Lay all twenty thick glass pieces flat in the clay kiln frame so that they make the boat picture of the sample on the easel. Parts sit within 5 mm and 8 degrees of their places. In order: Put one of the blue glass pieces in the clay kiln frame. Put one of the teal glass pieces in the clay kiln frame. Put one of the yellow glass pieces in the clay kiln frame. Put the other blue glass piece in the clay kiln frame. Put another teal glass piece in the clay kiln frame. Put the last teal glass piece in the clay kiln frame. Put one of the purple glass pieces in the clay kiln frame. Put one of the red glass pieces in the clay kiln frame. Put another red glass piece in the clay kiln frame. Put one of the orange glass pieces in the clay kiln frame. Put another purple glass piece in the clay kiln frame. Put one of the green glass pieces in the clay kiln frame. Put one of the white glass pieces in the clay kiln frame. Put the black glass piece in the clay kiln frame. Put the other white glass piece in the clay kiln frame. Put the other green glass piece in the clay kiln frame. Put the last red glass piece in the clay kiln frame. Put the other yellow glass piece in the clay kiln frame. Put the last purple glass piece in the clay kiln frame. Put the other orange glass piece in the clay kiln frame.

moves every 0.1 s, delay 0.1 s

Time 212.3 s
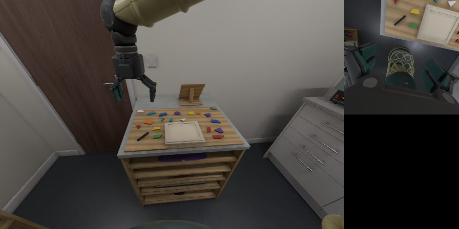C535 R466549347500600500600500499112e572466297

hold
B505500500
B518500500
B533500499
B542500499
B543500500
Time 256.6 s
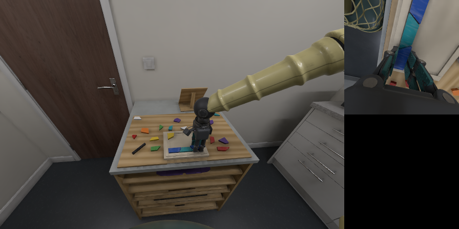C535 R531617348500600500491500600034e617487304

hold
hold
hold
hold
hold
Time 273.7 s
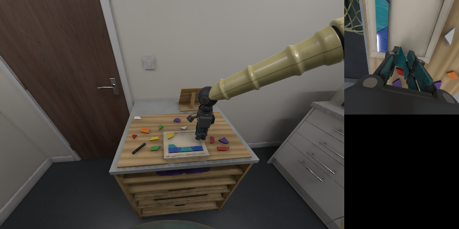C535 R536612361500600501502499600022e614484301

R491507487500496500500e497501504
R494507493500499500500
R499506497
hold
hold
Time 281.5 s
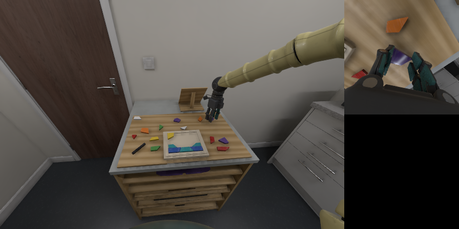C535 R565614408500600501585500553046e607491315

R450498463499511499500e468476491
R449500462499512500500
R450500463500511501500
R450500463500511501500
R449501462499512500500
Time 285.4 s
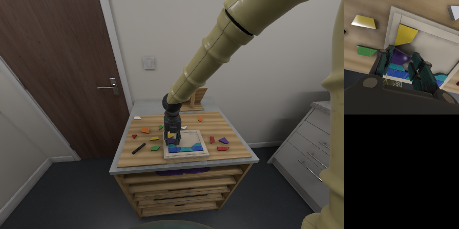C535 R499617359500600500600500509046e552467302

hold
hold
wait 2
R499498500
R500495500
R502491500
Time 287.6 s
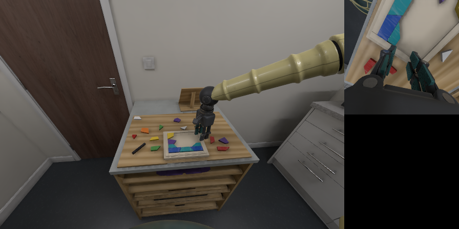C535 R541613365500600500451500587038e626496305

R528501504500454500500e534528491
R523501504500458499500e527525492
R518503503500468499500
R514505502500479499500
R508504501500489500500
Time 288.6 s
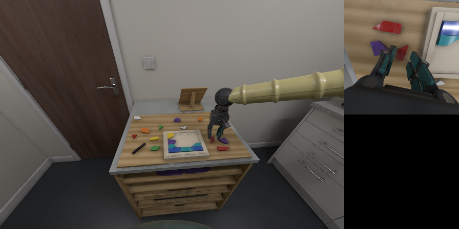C535 R558616368499600500401499516038e646513300

R499515499500501499500
R500518499
R500516500500501500500
R500510500
R499504500
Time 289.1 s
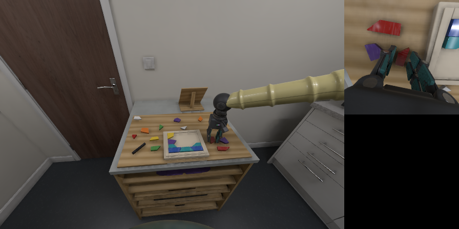C535 R558623368500600500402500518038e644514303

hold
hold
R500500500500500500496
R500500500
R500500500500500500479
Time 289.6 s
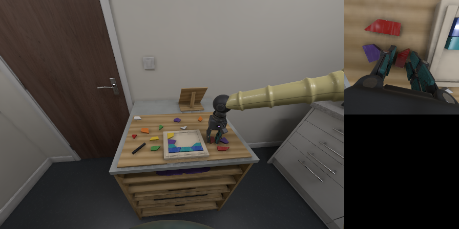C535 R558624368500600500402500518033e644514303

hold
hold
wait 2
R499499500500500500490
Re503503500
hold
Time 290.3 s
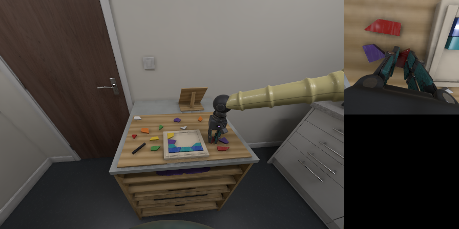C535 R558624368500600500402500518022e644514303

hold
R500494499
R499486499500502500500
R495475498500510500500
R489468497500520500500
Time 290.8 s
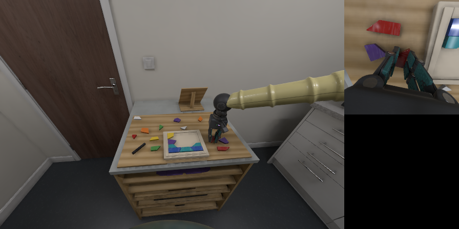C535 R557620367500600500402500521022e645512301

R470475492500529500500e477472502
R452488486500536500500e461467514
R444497484500539500500e449465519
R442499483500539500500e444465518
R443500483500539501500
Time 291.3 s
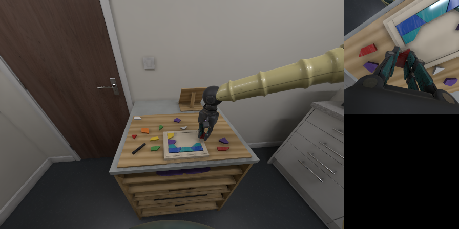C535 R537611361501600500433500574022e623494306

R444502484500538501500
R450503485500534501500
R459504487500528501500e451480506
R475507492500517501500e470491506
R489509497500506501500
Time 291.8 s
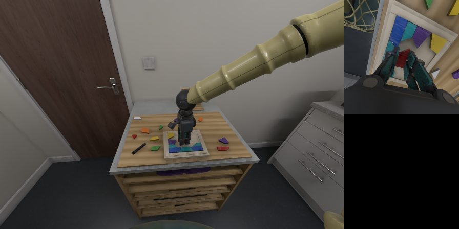C535 R512612354501600500486500599022e597481310

R497507499
hold
R499500499500500500500
hold
R500500500
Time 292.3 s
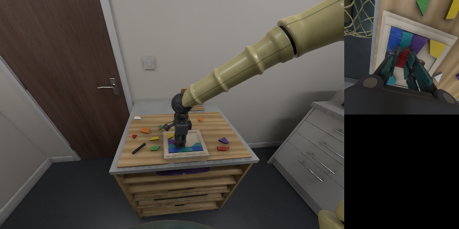C535 R509615353500600500491500600022e592481312

R500502500
R500504500
R500504500
R500503500
hold
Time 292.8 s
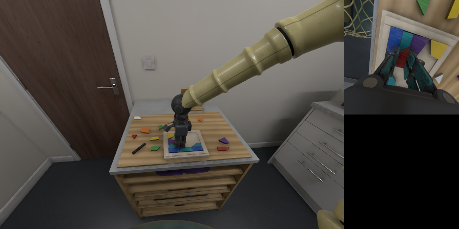C535 R509616353500600500491500600022e591481313

R499501500
R499502500
R500502500
R500500500
hold
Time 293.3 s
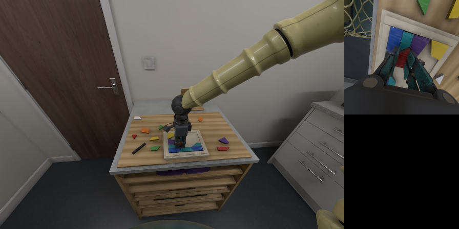C535 R509617353500600500491500600022e591482313

hold
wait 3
R499499499
R498499498
hold
R499500499
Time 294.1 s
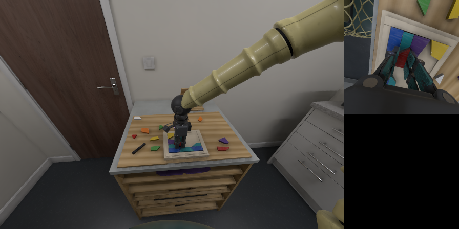C535 R508617353500600500491500600022e591481313

hold
hold
R500500500500501500510
R500500500500501500505
R499499500500500500500
hold
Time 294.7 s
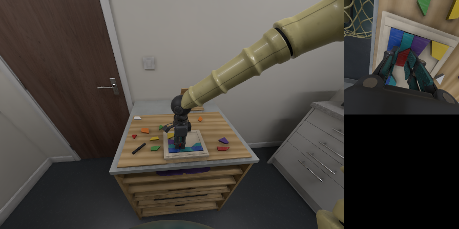C535 R508617352500600500492500600027e591481313

R500500500
hold
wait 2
R500494499
R504489499
R517488499500501500500
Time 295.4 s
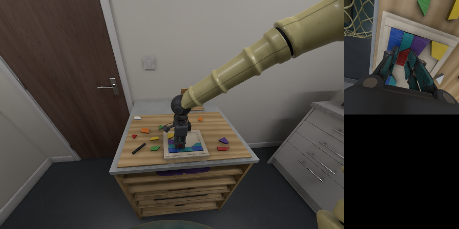C535 R508616352500600500492500600027e591481312

R533490500500502500504
R547495500500502500500e543504478
R556500499500503500506e548508476
R559502499500504500500e547508473
R559501499500504499503e545509471
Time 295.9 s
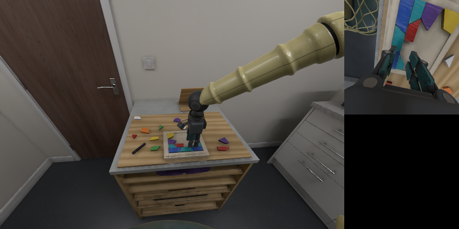C535 R531612352499600500496500600034e615483299

R559501498500504499500e544512469
R558501499500504499500e542513468
R552502499500504499500e535512471
R542503499500503498500e526511478
R527505500500502498500e514507488
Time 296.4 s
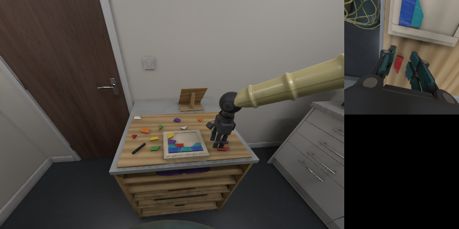C535 R561614352498600500503500600038e637490283

R513507500
R504505500
R500501500
hold
hold
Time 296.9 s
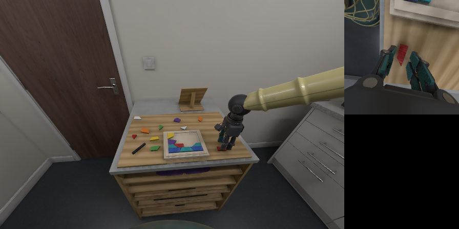C535 R567616352500600500505500600038e639491282

R500508500
R500516500
R500518500
R499516500
R499510499
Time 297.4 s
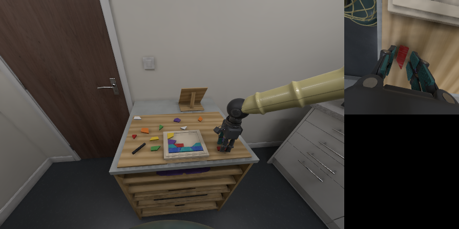C535 R567622352500600500505500600038e637492286

hold
R500501500
R500500500500500500496
hold
R499500500500500500482
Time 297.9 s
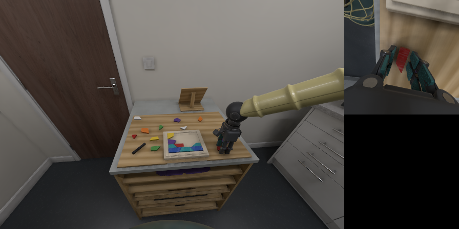C535 R567624352500600500505500600033e637492287

hold
hold
hold
hold
R500499500500500500490
hold
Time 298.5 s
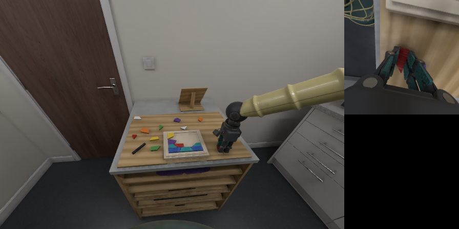C535 R567624352500600500505500600022e637492287

hold
hold
R499493500e504501496
R498484500500499500500
R492473500500498500500
R481467501500497500500
